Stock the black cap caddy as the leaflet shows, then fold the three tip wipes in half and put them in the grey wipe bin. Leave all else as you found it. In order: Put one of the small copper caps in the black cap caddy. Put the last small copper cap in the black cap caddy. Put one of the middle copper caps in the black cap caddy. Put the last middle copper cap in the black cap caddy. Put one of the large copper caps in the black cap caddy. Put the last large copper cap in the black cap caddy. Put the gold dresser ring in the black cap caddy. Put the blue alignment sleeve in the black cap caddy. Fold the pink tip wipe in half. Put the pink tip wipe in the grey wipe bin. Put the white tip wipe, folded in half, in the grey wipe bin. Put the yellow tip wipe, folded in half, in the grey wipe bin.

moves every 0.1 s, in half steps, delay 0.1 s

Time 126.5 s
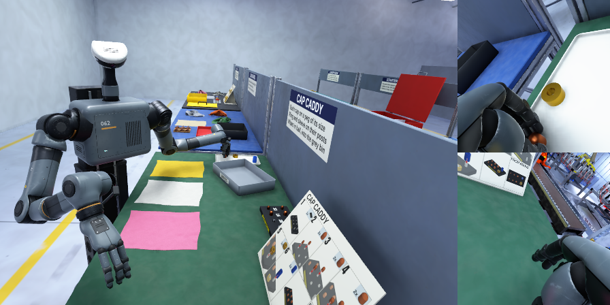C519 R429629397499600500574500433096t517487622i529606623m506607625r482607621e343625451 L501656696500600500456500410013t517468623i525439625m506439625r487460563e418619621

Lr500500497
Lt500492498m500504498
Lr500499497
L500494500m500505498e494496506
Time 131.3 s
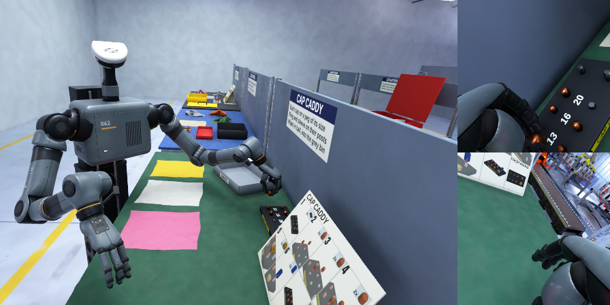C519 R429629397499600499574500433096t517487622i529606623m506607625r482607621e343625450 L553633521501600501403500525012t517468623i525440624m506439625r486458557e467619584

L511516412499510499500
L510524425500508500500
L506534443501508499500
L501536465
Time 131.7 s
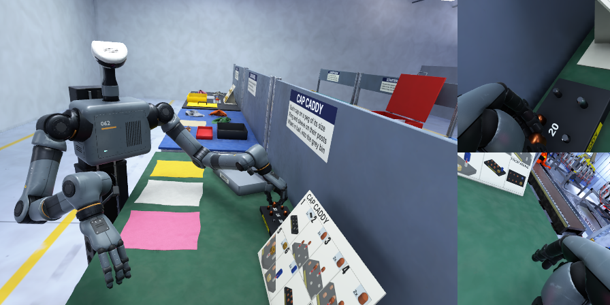C519 R429629397499600500574500433096t517487622i529606623m506607625r482607621e343625451 L555637503500600501405500532012t517468623i525440624m506439625r486458557e472616572

L499530484499502499500
L499518496
hold
hold
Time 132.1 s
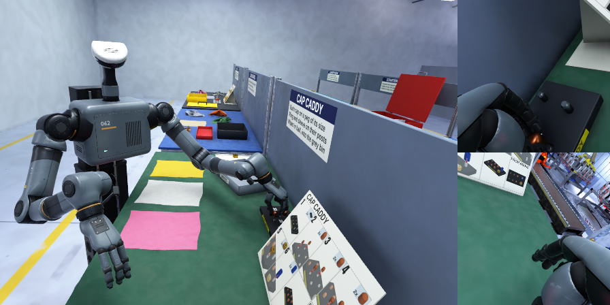C519 R429629397499600500574500433096t517487622i529606623m506607625r482607621e343625451 L556643498501600501406500535012t517468623i525440624m506439625r486458557e471617569

L500500503
hold
L500504500
L500510500500500497500
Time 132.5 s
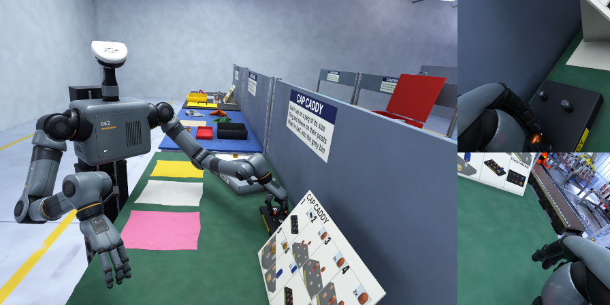C519 R429629397499600500574500433096t517487622i529606623m506607625r482607621e343625450 L556644498501600501406501535012t517468623i525440624m506439625r486458557e471617570

L499516501
L499518501499500496500
L499516501
L499508501
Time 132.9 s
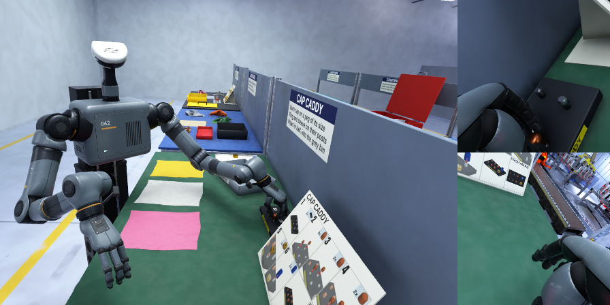C519 R429629397499600500574500433096t517487622i529606623m506607625r482607621e343625450 L556647498504600501406503535012t517468623i525440624m506439625r486458557e470618570

L500506500
L500508500
L500510500
L500512500
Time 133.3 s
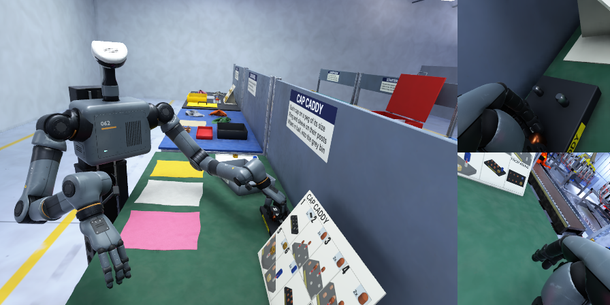C519 R429629397499600500574500433096t517487622i529606623m506607625r482607621e343625450 L556649498504600501406503535012t517468623i525440624m506439625r486458557e469619571

L500510500
L500508500
hold
hold
L501504501t500495499i500502500m500503499
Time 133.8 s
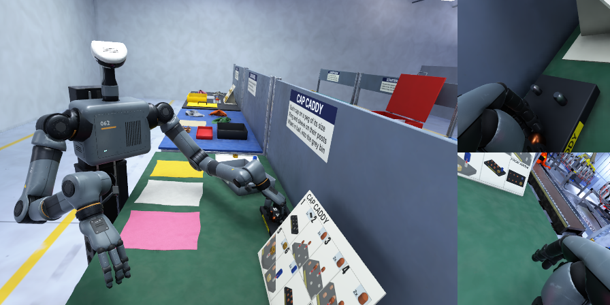C519 R429629397500600500574500433096t517487622i529606623m506607625r482607621e343625451 L556650498504600500406504535012t516468623i525440624m506440625r486458557e469619570

L501502501t500499500i500500501m500500501
Lt500501500i500499500m500499500
Lt500501500i500498500m500498500
Lt500502499i500497499m500498499
L499500501t500502500i500497500m500497500
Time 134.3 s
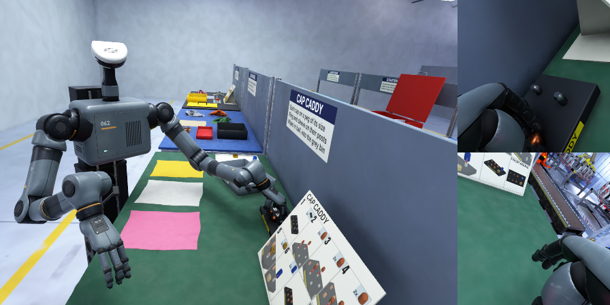C519 R429629397499600500574500433096t517487622i529606623m506607625r482607621e343625451 L556650498504600501406503535016t516471624i525438625m506438625r486458557e469619570

Lt500507500i501493500m500493500r500501504
L500498500t500505500r500502506
Lr500502507
Li500498500r500501505
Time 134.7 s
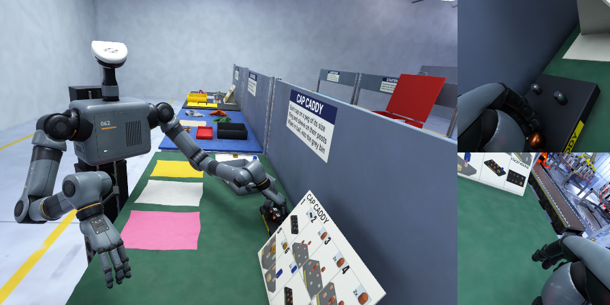C519 R429629397500600500574500433096t517487622i529606623m506607625r482607621e343625450 L556650498504600501406503535028t516476623i525432625m506431625r487459561e469619571

L500498500t501501500i500498500m500498499r500500504
L500490500t501507500i501492500m500493499
L500478500t500510501i501490500m500490500
L499462504500498500500t500508500r500500501
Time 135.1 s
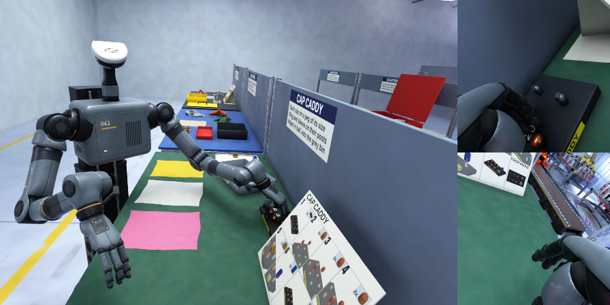C519 R429629397499600500574500433096t517487622i529606623m506607625r482607621e343625450 L556649498504600501406503535037t517480623i526426625m506427624r487460566e469619571

L497448514500496503500
L494448540501494504500
L492454565501492504500
L487470581499490504500
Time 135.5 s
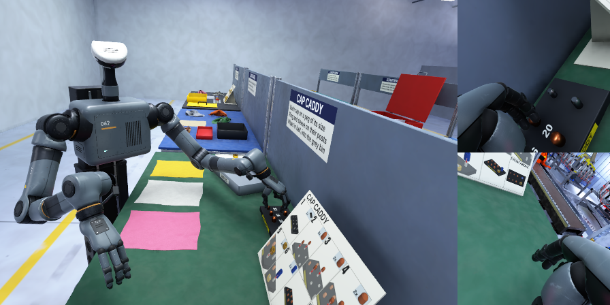C519 R429629397499600500574500433096t517487622i529606623m506607625r482607621e343625450 L555638504502600501405502531049t517486623i527421625m506421625r487460567e470618573

L488482583500490503500e483506557
L488488583500490503500
L489490585501490501500
L489494585501492501500
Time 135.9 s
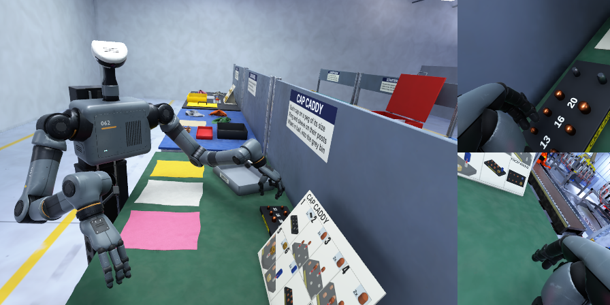C519 R429629397499600500574500433096t517487622i529606623m506607625r482607621e343625451 L552634523500600500403500523049t517486623i527421625m506421625r487460567e466619584

L490494586500492500500
L490492586500492500500
L490492586501492501500
L492494585501492501500
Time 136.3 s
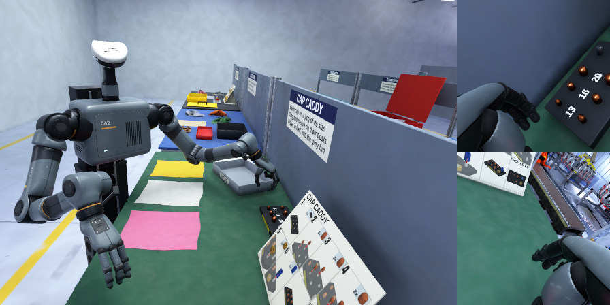C519 R429629397499600500574500433096t517487622i529606623m506607625r482607621e343625451 L549633542500600500402500517049t517486623i527421625m506421625r487460567e460621595

L492496585500490500500
L490496586500490500500
L490496586501492501500
L492496585501492501500
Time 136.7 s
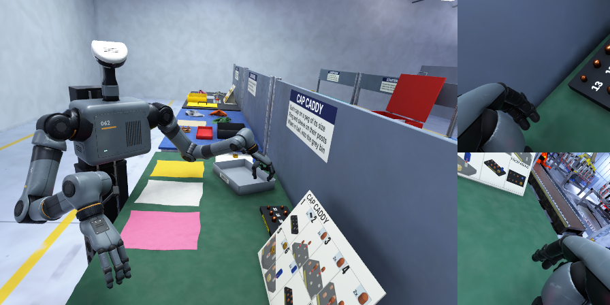C519 R429629397500600500574500433096t517487622i529606623m506607625r482607621e343625451 L547632561500600500401500511049t517486623i527421625m506421625r487460567e452621604

L490496583500492500500
L490496583500492500500
L490496586501492501500
L490498586501492501500
